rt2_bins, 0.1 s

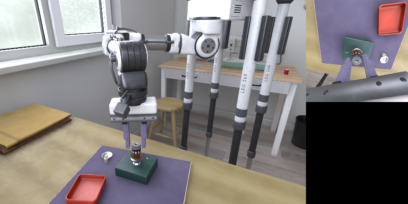R 719 148 104, -1 0 -100, 78 -62 -1, 30. Camera 973 508 399, -61 -70 -38, -75 66 0

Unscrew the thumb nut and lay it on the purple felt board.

0 128 128 128 128 127 88 186
